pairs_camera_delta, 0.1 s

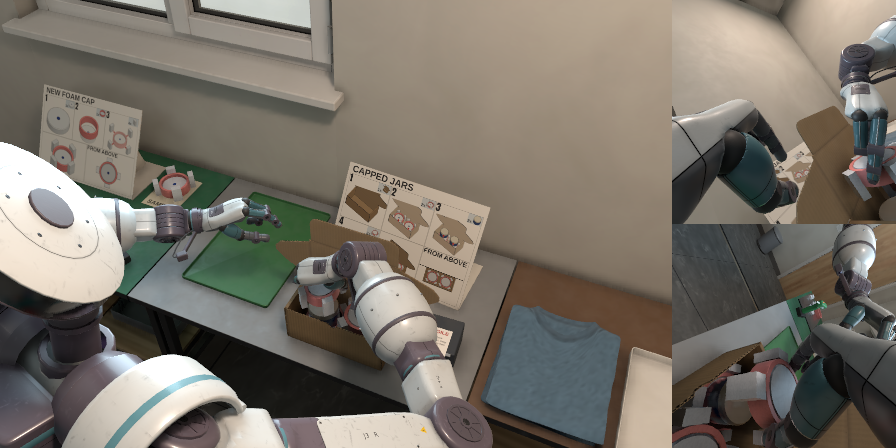R -37 150 1601, 11 29 95, -98 -11 14, 55, tips 21 5 153, 21 105 154, 8 54 84. L -170 15 1624, 79 35 50, -59 66 48, 19, tips 21 -31 153, 22 -85 155, 9 -55 93. Base. Camera 1376, -2 -73 -68

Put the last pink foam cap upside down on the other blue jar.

R: position x=+0 y=+0 z=+1 rotation rx=+0.0 ry=+0.0 rz=+0.1 grip=-15 thumb thumb_x=+0 thumb_y=+4 thumb_z=+0 index index_x=+0 index_y=-4 index_z=+0 middle middle_x=+0 middle_y=+0 middle_z=+0 | L: position x=+0 y=+0 z=+0 rotation rx=-0.1 ry=+0.0 rz=+0.0 grip=+1 thumb thumb_x=+0 thumb_y=+0 thumb_z=+0 index index_x=+0 index_y=+0 index_z=+0 middle middle_x=+0 middle_y=+0 middle_z=+0 | base forward=+0 left=+0 turn_left=+0.0
